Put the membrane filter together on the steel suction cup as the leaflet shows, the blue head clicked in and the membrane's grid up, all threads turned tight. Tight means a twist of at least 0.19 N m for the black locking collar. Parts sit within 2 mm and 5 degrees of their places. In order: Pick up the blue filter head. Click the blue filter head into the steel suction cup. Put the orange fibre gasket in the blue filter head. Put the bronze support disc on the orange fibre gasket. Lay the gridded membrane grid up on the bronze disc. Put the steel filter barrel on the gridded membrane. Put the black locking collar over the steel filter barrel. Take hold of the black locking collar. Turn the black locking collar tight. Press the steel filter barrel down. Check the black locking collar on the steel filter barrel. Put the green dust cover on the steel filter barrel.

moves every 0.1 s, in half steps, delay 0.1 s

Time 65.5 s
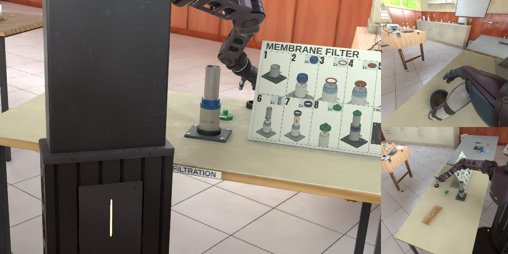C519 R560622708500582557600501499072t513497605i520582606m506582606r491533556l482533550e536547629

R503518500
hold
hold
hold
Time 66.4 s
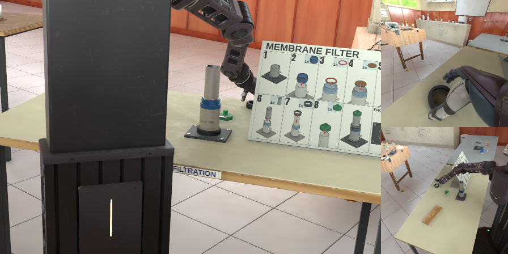C519 R561630709501582557600501498072t513497605i520582606m506582606r491533556l482533550e530553631

R498512496
hold
hold
hold
Rt500512500i500489500m500489500
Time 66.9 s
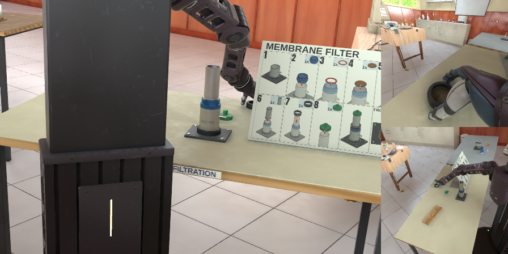C519 R561631708501582557600500498072t513497605i520582606m506582606r491533556l482533550e529555631

hold
R498498499t500511500i500490500m499489500
Rt500499500i500502500m499500500
Rt500505500i499500500m500499499r500501498l500500499
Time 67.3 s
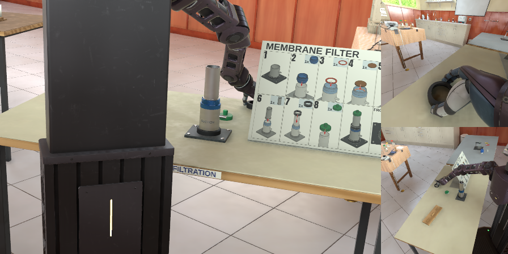C519 R562631709501582557600500498056t513505605i520573606m505573606r491533556l482533550e529555631

Rr500500497l500500498
R497490498t500506500i500498500m500497500
R492474497i500497500m500496500r500500498l501500498
R481454492501492498500r500500498l501500498
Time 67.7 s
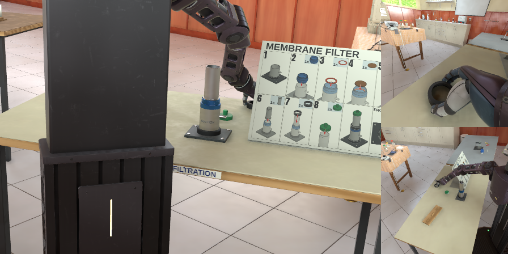C519 R561629709501582557600500498055t513506605i520574606m505574605r492534553l482533548e531553631

R463438486500480500500t500506500r500500498
R445430480500470500500r500501498l500501498e561432467
R434430474500466500500
R430436473500462500500
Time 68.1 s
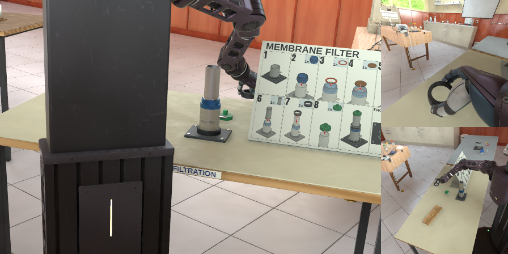C519 R551616705492582557599499516055t513506605i520573606m505573605r492534551l482534545e543540624

R428442475500460500500
R428446475499460502500
R429450477499460502500
R432454477500460500500
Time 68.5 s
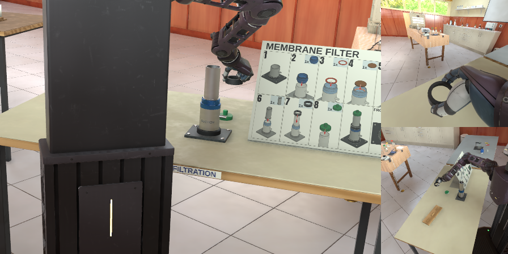C519 R536605700476582552591500542055t513506605i520573606m505573605r492534550l482534545e550533617

R432456477500460500500
R432458477500462503500
R433460478500462503500
R433464478500460500500
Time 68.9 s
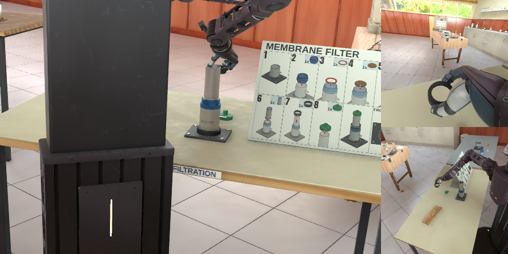C519 R521596695463582544576500565055t513506605i520573606m505573605r492534550l482534545e553528612

R433464478500460500500
R433464478500462500500
R432466477500462500500
R432468477500460500500
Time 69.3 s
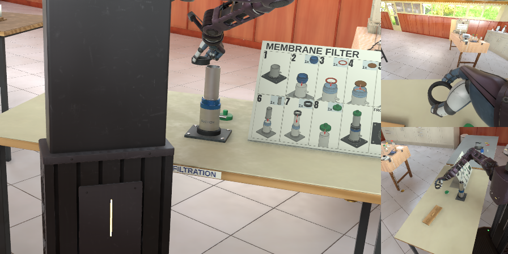C519 R509590691454582533558500582055t513506605i520573606m505573605r492534550l482534545e555526609

R430468479499460502500
R429468477499462502500
R426470478500462500500
R423472475500460500500
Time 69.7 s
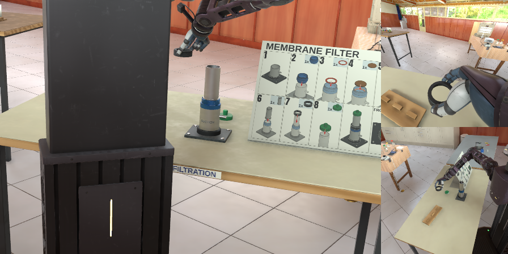C519 R495583686446582519533500594055t513506605i520573606m505573605r492534550l482534545e554526609

R420472476500460500500
R418472474500462500500
R417474473499462502500
R411476471499462502500
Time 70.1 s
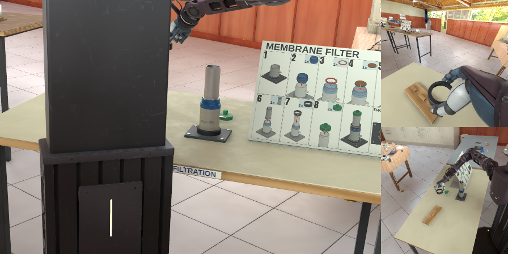C519 R478578680443582503506500600055t513506605i520573606m505573605r492534550l482534545e552527614

R405478472500462500500e476502544
R407482470500464500500
R413486472500470500500
R428492475500478500500
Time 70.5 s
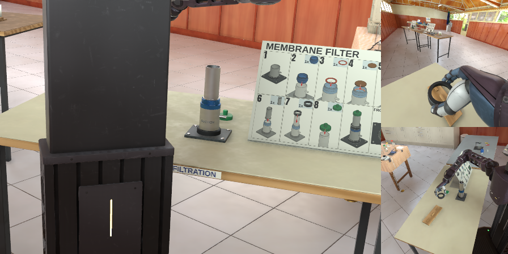C519 R460574674444582488479500598055t513506605i520573606m505573605r492534550l482534545e546528624

R448496482
R469498488
hold
R495498496
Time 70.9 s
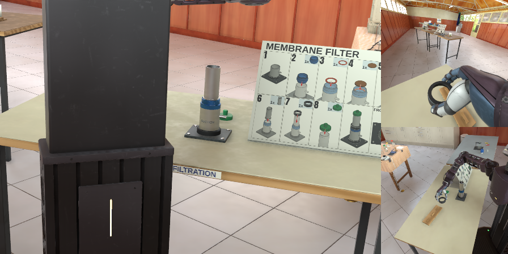C519 R450573671445582484473500596055t513506605i520573606m505573605r492534550l482534545e542529628

hold
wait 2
R498500499 B500500498
B500502491
B500504480
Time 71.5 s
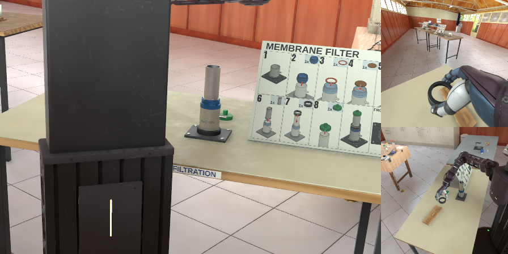C519 R451573671445582485474500596055t513506605i520573606m505573605r492534550l482534545e543529627

B501507468
B501509458
B501510450
B502511442
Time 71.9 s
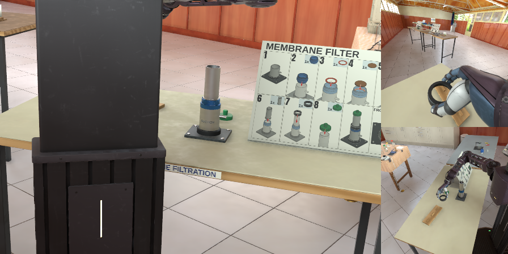C519 R460573669444582490483500599055t513506605i520573606m505573605r492534550l482534545e548529615

B502513434
B502515427
B502516424
B503516420
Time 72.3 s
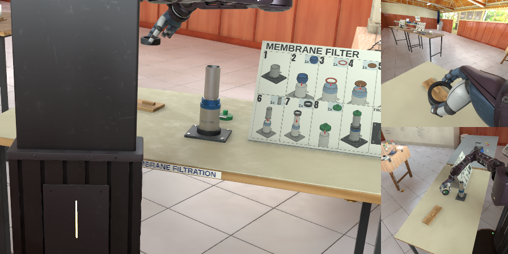C519 R479573664443582502503500600055t513506605i520573606m505573605r492534550l482534545e554529592

B503516420
B503516418
B502516421
B502516423
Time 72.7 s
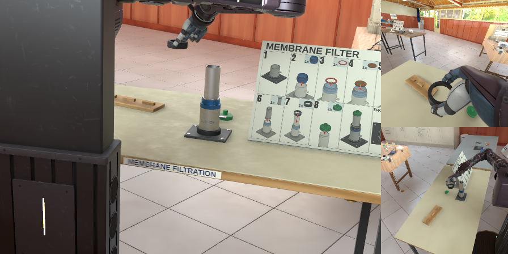C519 R501573652445582517530500595055t513506605i520573606m505573605r492534550l482534545e555529566

B502515428
B502513434
B502512441
B501510449
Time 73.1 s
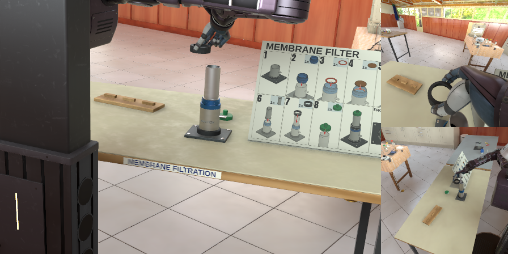C519 R514573641449582526546500589055t513506605i520573606m505573605r492534550l482534545e551529544

B501508458
B501506469
B500504480
B500502491
